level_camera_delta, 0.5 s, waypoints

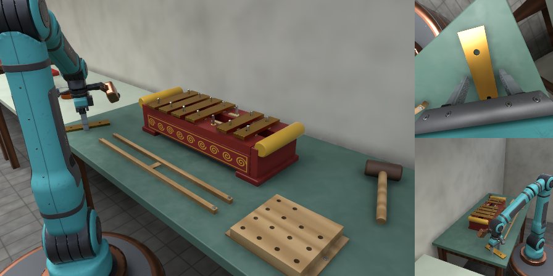R -510 507 1213, 0 100 0, -38 0 93, 67. Camera 1280, -1 43 90, 100 3 0

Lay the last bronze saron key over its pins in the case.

R500498500500499500467
